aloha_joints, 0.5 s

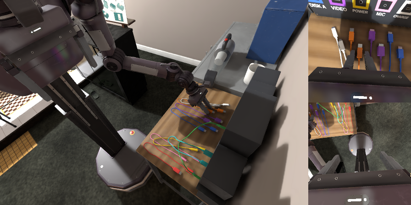R joints 155 16 -111 124 -50 50 -156, 308 -5 495, 0 0 -100, 0 -100 0, 110. L joints -6 3 31 78 -26 -33 -2, 488 409 18, 64 4 -77, 6 -100 0, 26. Torso joints 874. Base. Camera 627 -61 676, -49 41 -77, 77 61 -16
[-0.113, 0.052, 0.534, 1.370, -0.455, -0.581, -0.041, 0.23, 2.697, 0.283, -1.941, 2.160, -0.871, 0.871, -2.718, 1.00, 0.874, 0.000, 0.000, 0.000]

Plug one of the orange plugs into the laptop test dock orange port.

[-0.114, 0.048, 0.533, 1.369, -0.444, -0.579, -0.042, 0.06, 2.697, 0.282, -1.941, 2.159, -0.871, 0.872, -2.719, 1.00, 0.873, 0.000, 0.000, 0.000]
